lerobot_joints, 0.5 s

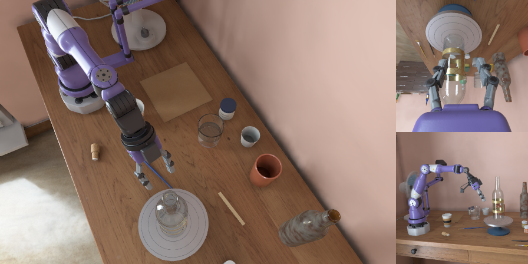R joints -10 20 81 0 51 -2, 444 80 959, 46 8 -88, -20 98 -1, 53. Camera 657 28 1605, -38 25 -89, 48 88 5
{"j1.pos": -10.3, "j2.pos": 20.3, "j3.pos": 80.6, "j4.pos": 0.2, "j5.pos": 51.2, "j6.pos": -1.7, "grip.pos": 64}

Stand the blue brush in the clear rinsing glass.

{"j1.pos": -13.1, "j2.pos": 31.1, "j3.pos": 79.8, "j4.pos": -0.2, "j5.pos": 60.7, "j6.pos": -2.7, "grip.pos": 38}
